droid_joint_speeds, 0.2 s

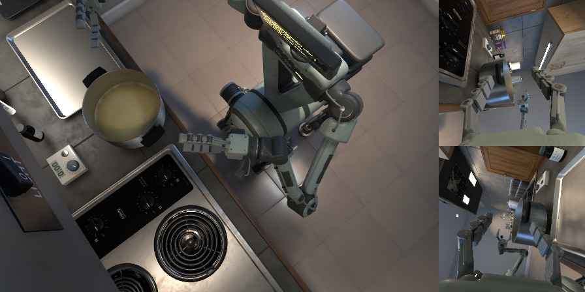R joints 89 85 -71 81 -12 64 -161, 582 -397 1075, 53 85 0, 0 0 -100, 85. L joints 50 28 -17 134 -133 68 113, 546 38 1075, 75 -67 0, 0 0 100, 85. Torso joints 211. Camera 597 249 1863, -14 -19 -97, -80 61 0

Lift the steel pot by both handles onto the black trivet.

done
